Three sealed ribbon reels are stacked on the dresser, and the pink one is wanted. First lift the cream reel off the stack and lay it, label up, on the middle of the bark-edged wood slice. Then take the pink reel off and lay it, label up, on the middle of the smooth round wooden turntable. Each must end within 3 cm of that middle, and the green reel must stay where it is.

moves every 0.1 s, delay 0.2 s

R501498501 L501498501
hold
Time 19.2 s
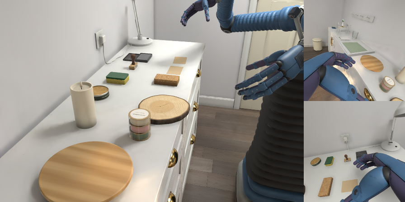C530 R553585593464563431421519559116t515473639i523611642m506611642r489611637e627617710 L562583419426557536542496591116t515527639i523389642m506389642r489389637e676647377

Lr500512501
Lr499550491
Li501500500r500573464
Lr502563437
Lr502530444
hold
Lr501500491
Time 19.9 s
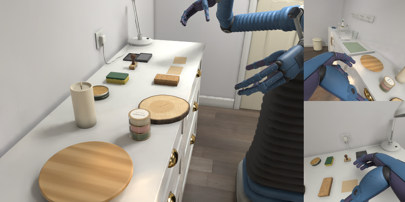C530 R552585593464563431421519559116t515473639i523611642m506611642r489611637e627617710 L562583419426557536542496591116t515527639i524389642m506389642r490462602e676647377

hold
L496500503499500500500t500497501i500504500m500504500
L487502506498499498500t500495502i500505500m500505500
L476504510497499497500t500495502i500505500m500505500
L468507513496499496500t500494502i500505500m500505500
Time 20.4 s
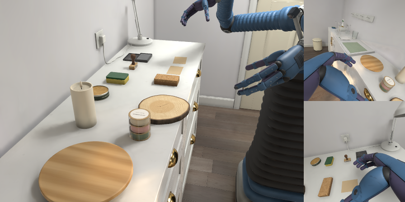C530 R553585593464563431421519559116t515473639i523611642m506611642r489611637e627617710 L561583419426557536542496591116t515527639i524390642m506390642r491469571e676646377

L461509515495498495500t500495502i500502500m500502500r500500499e476461483
L456510517495498494500t500487503i499506501m500506500r500499497e470452482
L453511518495498494500t500499500i500501500m500501500r500500499e466448484
R502499501 L453512519494498494500t500495501i500504500m500504500r500500499e461446488
L453511519494498494500t500507498i500499499m500499500r500501502e459443491
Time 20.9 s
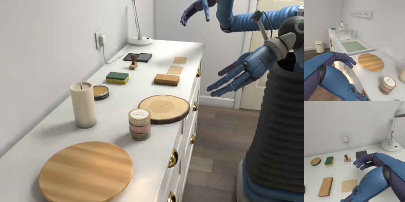C530 R552585593464563431421519559116t515473639i523611642m506611642r489611637e627617710 L543589425431566530539499592105t515517642i524397642m506397642r491468570e664629369

L453512518494498494500i500499500e458441495
L453514518495498495500r500500501e459440499
L454517517495498495500
L459519515495498494500
L466520512495498495500
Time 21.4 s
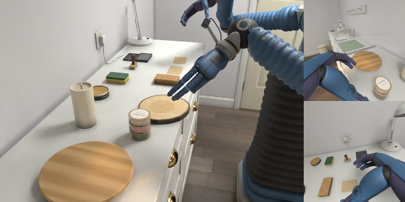C530 R553585593464563431421519559116t515473639i523611642m506611642r489611637e627617710 L517598434438576521536504593106t515519641i524398642m506398642r491469571e643598365

L475518509496498496500
L484515506497499497500
L492509503
hold
L501498501
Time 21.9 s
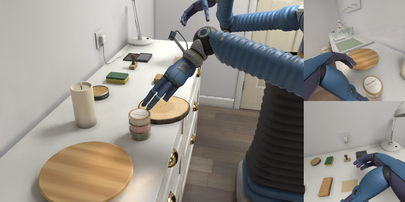C530 R552585593464563431421519559116t515473639i523611642m506611642r489611637e627617710 L500609439445583512534508594106t515519641i524398642m506398642r491469570e626577369

hold
L501498501
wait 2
L502496500
hold
L502496501
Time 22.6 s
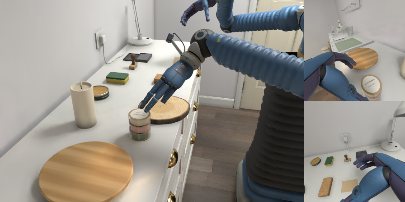C530 R553585593464563431421519559116t515473639i523611642m506611642r489611637e628617710 L499610439445583512534508594106t515519641i524398642m506398642r491469570e625576370

hold
hold
L493512503t500499500i500501500m500501500
L484526505t500495500i500504500m500505500
L480532505
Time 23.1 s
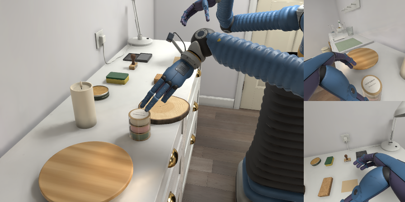C530 R553585593464563431421519559116t515473639i523611642m506611642r489611637e628617710 L499610439445583512534508594106t515519641i524398642m506398642r491469570e626576370

L482530505t500496500i500504500e480489510
L487522504t500494501i500503500m500503500r500500499
L492514503t500499500i500501500m500501500r500500501
L497504502t500498500i500501500m500502500r500500499
Lt500502499m500499500r500500501
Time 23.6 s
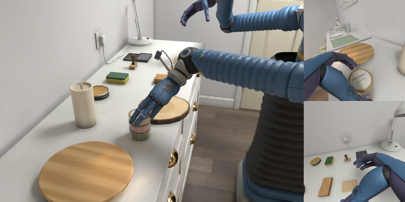C530 R552585593464563431421519559116t515473639i523611642m506611642r489611637e627617710 L490626441445583512534508594093t515512642i524403642m506404642r491469570e617571374

hold
hold
L501499501t500500502i500501500m500502500
Lt500495501i500505500m500506500
Lt500490501i500508500m500509500
L501498500t500488500i500510500m500511500
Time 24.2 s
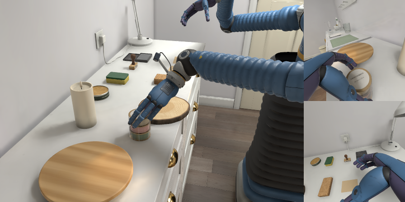C530 R553585593464563431421519559116t515473639i523611642m506611642r489611637e628617710 L489627442445583512534508594095t515513641i524404642m506404642r491469571e616570374

Lt500494500i500511500m500511500
Lt500496500i500511500m500511500
Li500511500m500510500
Lt500497501i500501499m500502499r500500499
Lt499493505i499505499m500506498r500500497
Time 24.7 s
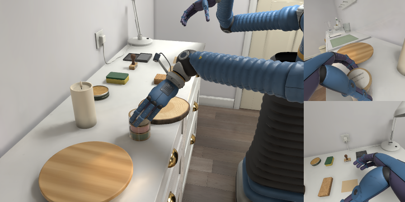C530 R553585593464563431421519559116t515473639i523611642m506611642r489611637e628617710 L489627442445583512534508594077t515509643i524416643m506417643r491469571e616570374

Lt499488506i499507499m500508498r500500496
Lt498488503i499508499m500508498r500500496
L501499501m500508498r500500496
Lt498491499i499507499r500499496
L501495501m500507499r500499496
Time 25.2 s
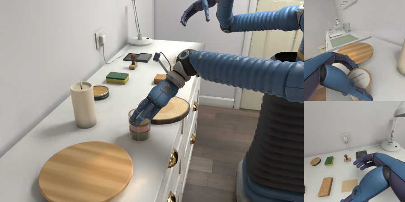C530 R553585593464563431421519559116t515473639i523611642m506611642r489611637e628617710 L489627442445583513534508594071t516505646i524419642m506419642r491469567e616570374

L501490501t499488501i500506499r500499497
L504483506499502500500r500499497
L508478513499504500500t501487503r500499497
L514482524500508501500
L520491534500512500500t502488503r500499498
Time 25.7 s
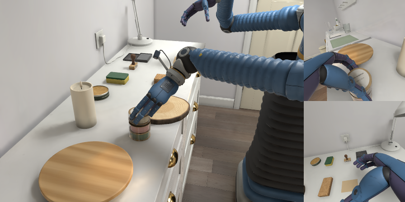C530 R552585593464563431421519559116t515473639i523611642m506611642r489611637e628617710 L489624442446583513535508593076t514509642i524418642m506418643r491467561e616569374

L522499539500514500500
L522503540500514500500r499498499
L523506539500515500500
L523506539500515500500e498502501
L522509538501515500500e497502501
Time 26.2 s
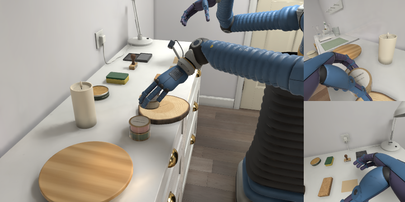C530 R553585593464563431421519559116t515473639i523611642m506611642r489611637e628617710 L499621460449583523553509584076t515509642i524418642m506418643r491465558e618569374

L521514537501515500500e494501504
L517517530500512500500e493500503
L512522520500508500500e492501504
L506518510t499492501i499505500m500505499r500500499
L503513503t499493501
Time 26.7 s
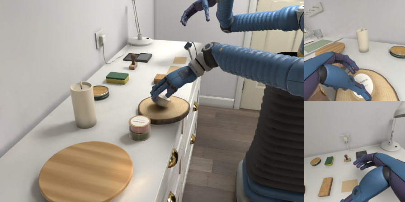C530 R553585593464563431421519559116t515473639i523611642m506611642r489611637e627617710 L510628480457583535573509568061t516499644i524424641m506424641r490464558e616570375

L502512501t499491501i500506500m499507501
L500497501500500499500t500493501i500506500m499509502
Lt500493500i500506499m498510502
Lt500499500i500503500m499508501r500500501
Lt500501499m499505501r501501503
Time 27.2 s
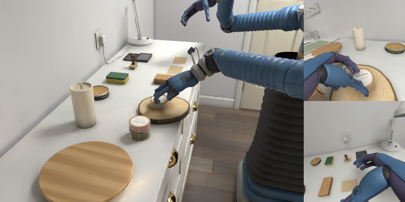C530 R553585593464563431421519559116t515473639i523611642m506611642r489611637e627617710 L511631482456583535575512565046t515490646i523431641m507426640r490464557e615570375

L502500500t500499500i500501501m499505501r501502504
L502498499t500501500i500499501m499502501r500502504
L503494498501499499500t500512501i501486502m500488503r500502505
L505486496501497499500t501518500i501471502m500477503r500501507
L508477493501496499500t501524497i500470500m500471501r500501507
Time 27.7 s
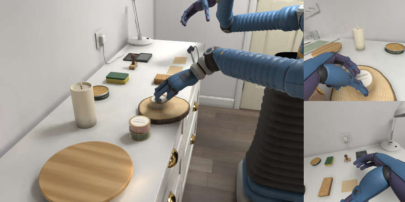C530 R553585593464563431421519559116t515473639i523611642m506611642r489611637e627617710 L511630482457583536575511565040t515489645i523434642m507434641r491466561e615570375

L510475491501496498500t500519496i500478499m500476499r500501506
R502498501 L509480490500497498500t499514496
L507487493500498499500i500496499
L504494497t500503499
hold
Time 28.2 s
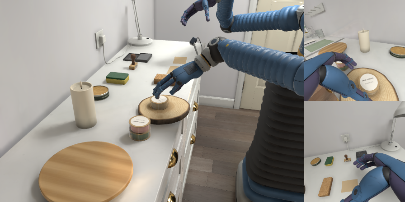C530 R553585593464563431421519559116t515473639i523611642m506611642r489611637e627617710 L514622478457583534571508570102t515517642i524399643m506400643r491468570e620572372

hold
L500500502t500499500i500501500
L494509506t500496500i500505500m500504500
L488520510m500505500
L485527512t500496499
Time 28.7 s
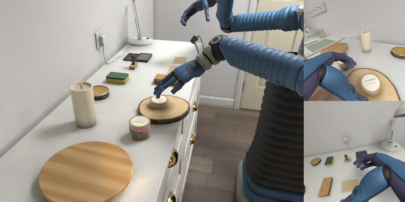C530 R553585593464563431421519559116t515473639i523611642m506611642r489611637e627617710 L515621477457583534571508570106t515519641i524399642m507398642r491468571e621573372

L485526512t500498500i500502500m500501499r500500499
L489519509t500493501i500505500m500503499r500500497
L494511506t500498500i500501500m500501500r501500500e486496508
L498504503t500501499i500499500r500500501
Lt500503499
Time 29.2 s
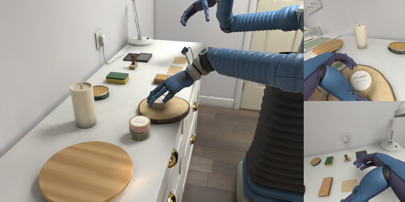C530 R552585593464563431421519559116t515473639i523611642m506611642r489611637e627617710 L507634482457584534571508570094t515513642i524405642m506403642r491468570e610565378

hold
L501498501
hold
hold
Lt500498503i500504500m500503500
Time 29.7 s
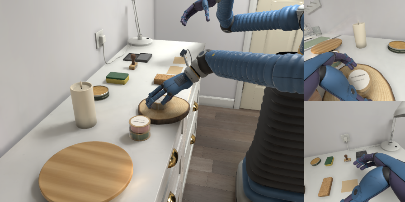C530 R553585593464563431421519559116t515473639i523611642m506611642r489611637e628617710 L506635483457583534571508570094t515513641i524404642m506404642r491468571e608565379

L501499501t500492501i500508500m500507500
Lt500489501i500511500m500510500
Lt500489499i500511500m500511500
Li500511500m500511500
L501498500i500511500m500511500
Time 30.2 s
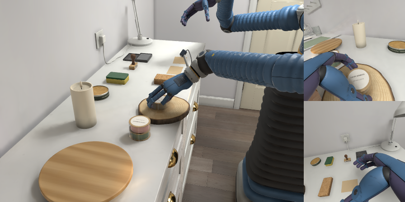C530 R553585593464563431421519559116t515473639i523611642m506611642r489611637e628617710 L506636483457583534571508570077t515504643i524413642m506412642r491468571e608565379

Lt500501501i500501500m500501500
Lt500493505i499504500m500504499r500500498
Lt500486506i499506499m500506498r500500496
Lt500486503i499507499m500507498
Lt499489502i499508499m500507498r500500496
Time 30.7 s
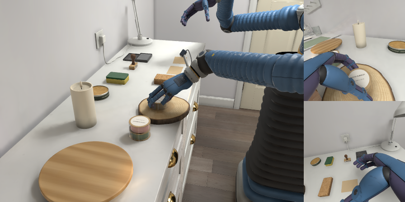C530 R553585593464563431421519559116t515473639i523611642m506611642r489611637e628617710 L506636483457583534571508570074t515506645i524417642m507417643r491468570e608565379

Lt499490500m500507498r500499496
L501497501
L501494501r500499497
L503490500500501500500i500507499r500499497
L509490499500504500500
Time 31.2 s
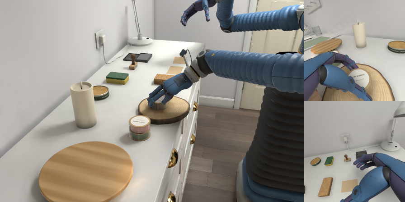C530 R553585593464563431421519559116t515473639i523611642m506611642r489611637e628617710 L506635483457583534571508570074t514507643i524418642m507417642r491467563e608565379

L515492498500505500500t501485503r500499497
L513498498500504501500
L507502499i499508499r500499498
L502503500500501500500
L501500501t502485503r500498499
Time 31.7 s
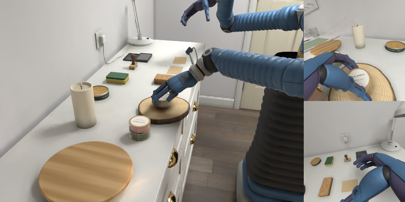C530 R553585593464563431421519559116t515473639i523611642m506611642r489611637e628617710 L511633483459583537575508566075t514507643i524417642m507416642r491466559e614569376

hold
hold
hold
L501500500
L501503500
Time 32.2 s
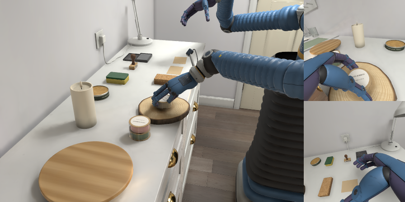C530 R553585593464563431421519559116t515473639i523611642m506611642r489611637e628617710 L511634483459583537575508566075t515507643i524417642m507416642r491464558e614569375

L501504501
L501503501
L501497500
Lt499485503
hold
